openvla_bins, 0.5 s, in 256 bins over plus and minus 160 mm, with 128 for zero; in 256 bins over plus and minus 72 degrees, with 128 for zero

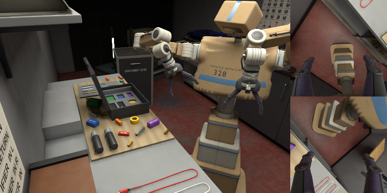R 203 -43 1087, 53 77 35, 84 -43 -33, 126, tips 0 -74 146, 0 74 147. L 427 55 910, 1 90 45, -92 -16 35, 126, tips 0 75 146, 0 -74 147. Base. Camera 686, -1 -90 -45

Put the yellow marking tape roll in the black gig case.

94 142 147 110 144 113 255 128 128 128 128 128 128 128 128 128 128 128 128 255 128 128 128 128 128 128 128 128 128
